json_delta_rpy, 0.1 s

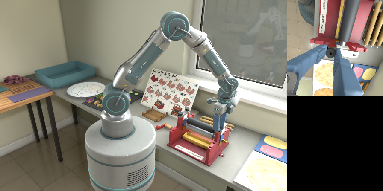R -203 -474 189, 0 -1 -100, 19 -98 1, 25. Base. Camera -828 380 838, 77 -48 -43, -53 -85 0

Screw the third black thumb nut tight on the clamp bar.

{"arm": {"position": {"x": -3.0, "y": 0.0, "z": 0.0}, "rotation": {"roll": 0.4, "pitch": 0.1, "yaw": -11.9}, "grip": 0.16}}
